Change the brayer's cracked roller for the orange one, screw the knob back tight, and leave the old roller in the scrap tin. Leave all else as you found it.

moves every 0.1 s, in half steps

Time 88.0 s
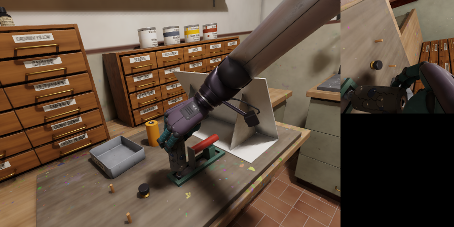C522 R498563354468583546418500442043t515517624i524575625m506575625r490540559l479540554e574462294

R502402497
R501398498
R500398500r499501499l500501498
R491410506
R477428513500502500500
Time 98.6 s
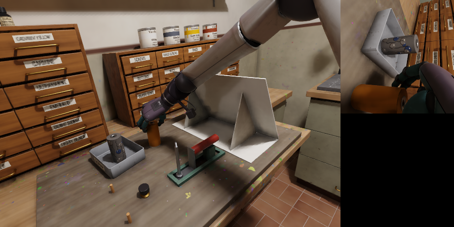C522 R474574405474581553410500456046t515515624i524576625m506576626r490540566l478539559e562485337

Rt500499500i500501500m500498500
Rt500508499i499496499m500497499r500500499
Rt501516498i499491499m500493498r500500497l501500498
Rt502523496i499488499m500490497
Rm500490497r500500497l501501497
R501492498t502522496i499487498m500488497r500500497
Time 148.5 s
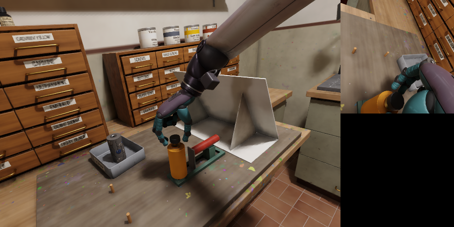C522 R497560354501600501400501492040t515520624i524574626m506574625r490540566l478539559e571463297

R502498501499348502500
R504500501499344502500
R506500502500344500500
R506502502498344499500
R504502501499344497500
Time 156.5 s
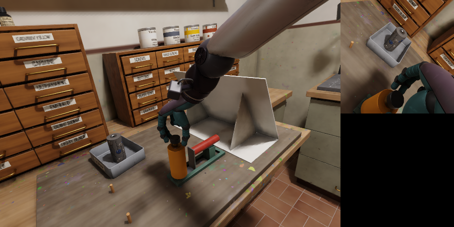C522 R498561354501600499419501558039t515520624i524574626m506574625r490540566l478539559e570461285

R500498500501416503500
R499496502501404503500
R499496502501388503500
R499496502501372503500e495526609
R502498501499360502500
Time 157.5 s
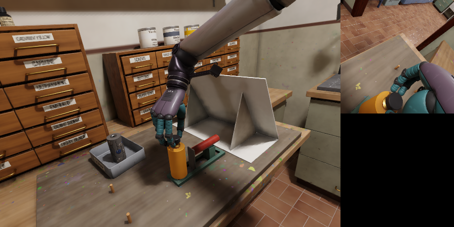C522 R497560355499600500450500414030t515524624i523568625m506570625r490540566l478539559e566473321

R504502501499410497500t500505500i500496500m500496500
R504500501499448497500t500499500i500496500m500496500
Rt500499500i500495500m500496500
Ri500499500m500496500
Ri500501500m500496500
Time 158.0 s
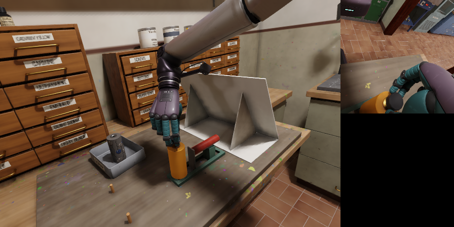C522 R498560355500600500478500402026t515524625i524565626m506565625r490540566l478539559e561478328

Rt500502500i500498500m501500500
R503500499500502500500t501513497i499492498m500495498r500500499l501500499
R503500499500512500500t502522494i498487497m500491496r500500497l501500497
R503500499500526500500t502522493i498488496m499490496
R503500499500550500500t502522493i498487496m500489496r500500497
R503500499502576501500r500500497l501500498
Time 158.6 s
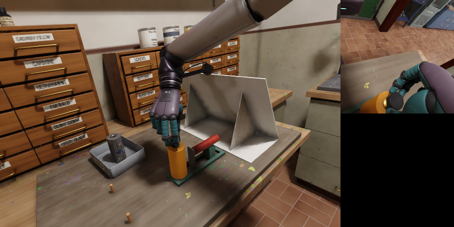C522 R498560355500600500468500405022t515527624i524563626m506564625r490540563l479539557e563477327

R503498499502606501500m500490496l501501498
R503498499500628500500t503523493m499489496r500500497l500500498
R503498499500644500500t503522493m499490496r500500497l500500498
R503500499500650500500t503524492i497486495m499488495l500500498
R504500501502652501500t504528490i497485495m500487495r500501497l500501498
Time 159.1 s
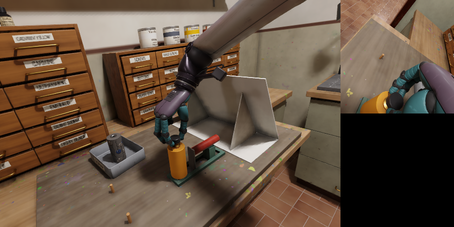C522 R497560354501600500409500458022t514527624i524563626m506564625r490540559l479540553e570467310

R504500501502650501500t504530489i497484494m500486494l500501498
R504498501502632501500
R506500499502610501500m499486494r499501499l500501499
R506500499502592501500
R506500499502582501500e495494442
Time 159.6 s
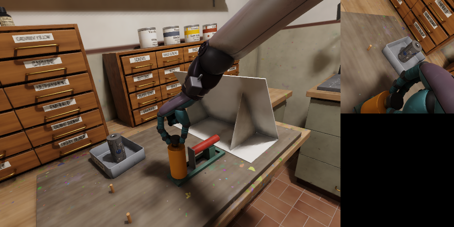C522 R497560354501600499407501536021t515527624i524563626m506564625r490541557l478541551e571461289

R503500499502574501500t504530489i497483494r500502499
R503500499502568501500
R503500499500564500500
R503500499500562500500e484500477
R503500499501566498500
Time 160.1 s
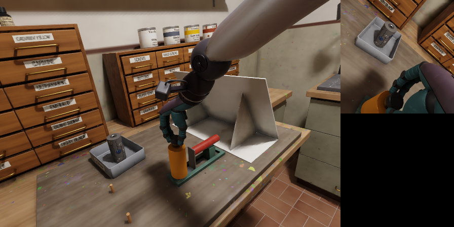C522 R498560354500600499437500578021t515527624i524563626m506564625r490543556l478542551e570461283

R503500499501574498500e467502481
R502498501501584498500
R502498501503590499500
R502498501504606498500
R502498501502624497500
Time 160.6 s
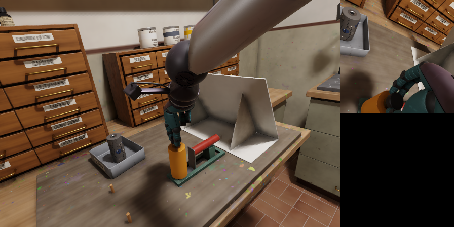C522 R498560354499600499487501599021t515527624i524563626m506564625r490543556l478542551e563461280

R502498501502640497500e377528500
R502498501501646498500
R501498498501640498500
R502498497501628498500
R502498497499612497500
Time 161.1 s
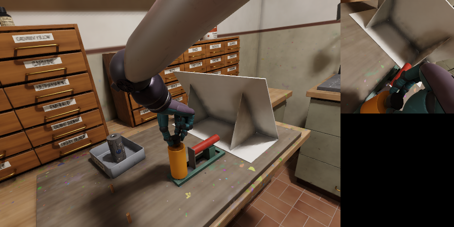C522 R498560355499600500571500571021t515527624i524563626m506564625r490543556l478542551e540468282

R502498497498598499500
R501498498498586499500
R501498498498574499500t506527491i498485495m500487495
R501498498498566499500t509530489i497484494m499485494
R501498496500558500500m499484493
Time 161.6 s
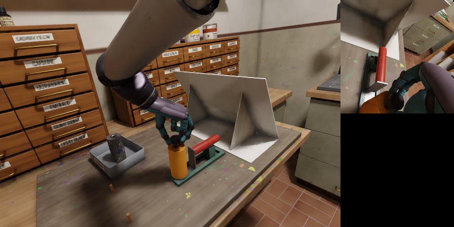C522 R498560355500600500598500520021t510528624i525562625m507565625r490543556l478542551e527476286

R501498498499554502500t511530489
R502498497499548502500t512530489
R501498498499542502500
R501498498500536500500t514530489
R501498498500526500500
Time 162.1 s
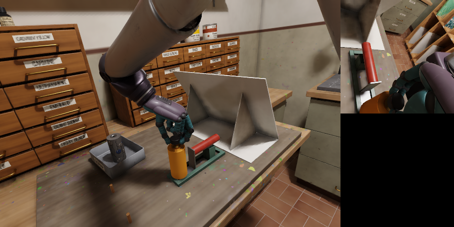C522 R498560355500600500600500491021t509528624i524562625m507565625r490543556l478542551e522479290

Rt512525492i498488496m499486495
Rt505510498i499495499m499495498
R503498499499504502500t500499500i500501500m500501500
Rt500497500i499503500m500503500
Rt500495500i499505500m500504500
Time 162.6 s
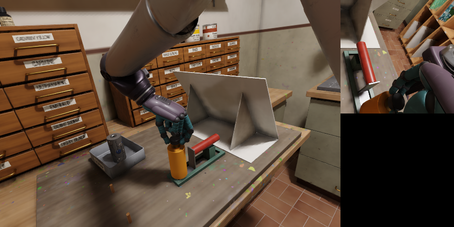C522 R498560355500600500598500482025t509526624i524563626m507568626r490543556l478542551e522480291

Rt503485500i500517499m500514499r500500503l501498502
Rt504488500i500519499m500515499r500498506l500498505
Rt505492500i500514499m500509499r500499504l500499504
Rt503499500i500503500m500501500r500498505l500499503
Ri500497500m500497500r500499504l500500502
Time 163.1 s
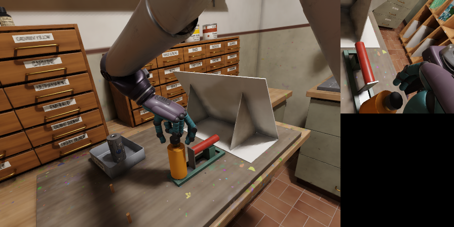C522 R497560355500600500598500482054t514514624i524583625m507582625r490542561l478540555e522480291

Rt501501501i500497501r500498503
Rr500500502l501500502
Rt501500500r500500502l501500502
R504498501
Rl500500502
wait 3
R503494499t500489500i500511500m500511500
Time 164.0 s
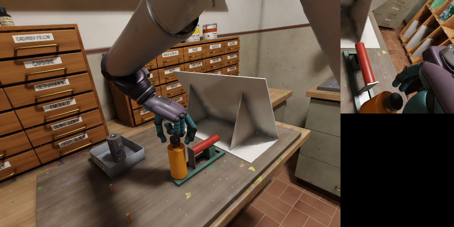C522 R498560355500600500598500482051t515514624i524580626m507580625r490540566l478539560e522480292

R503484499t500488500i500512500m500512500
R504470498502498501500
R505456496504496501500
R511444491509490501500t500498500
R514438486515482503500
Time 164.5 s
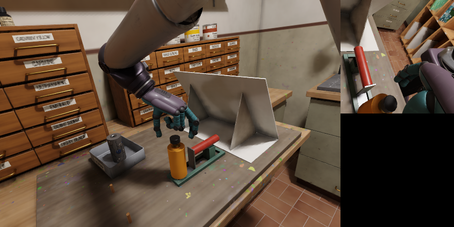C522 R498555354500600502599500484074t515502624i524591626m507591625r490540566l478539560e524478290

R522436478524472504500
R526438472533462505500
R531440468538458504500
R533440464540454505500
R535442465542454506500
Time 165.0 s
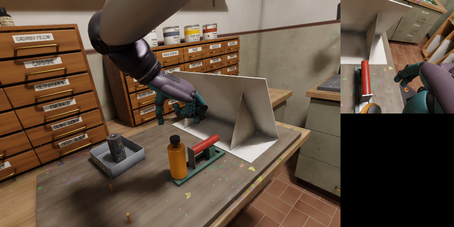C522 R502543350494598521600504508075t515501624i524592626m507591625r490540566l478539560e541467278

R535444465542452506500
R534448467540456505500
R529454471536460504500
R524464478528468504500
R517474485519476503500
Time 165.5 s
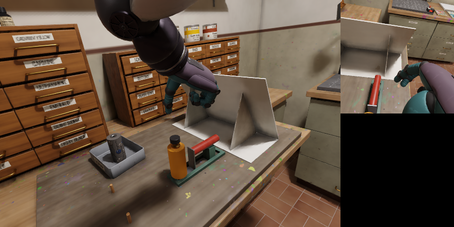C522 R508532345482589542593502537075t515501624i524592626m507591625r490540566l478539560e568461275

R510484492
hold
R504496498503498499500
R503498499
hold
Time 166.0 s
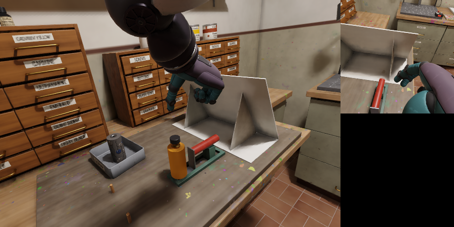C522 R509530344479587545591500543075t515501624i524592626m507591625r490540566l478539560e574460277

hold
hold
hold
hold
hold
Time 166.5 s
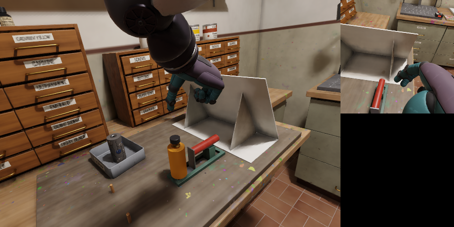C522 R509530344479587545591500543075t515501624i524592626m507591625r490541566l478539560e574460277

hold
hold
hold
hold
hold
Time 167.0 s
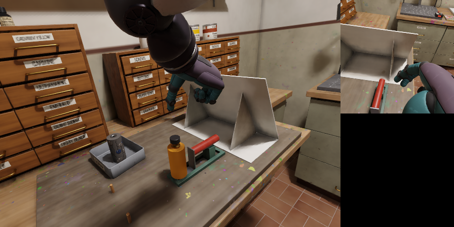C522 R509530344479587545591500543075t515501624i524592626m507591625r490540566l478539560e574460277

done
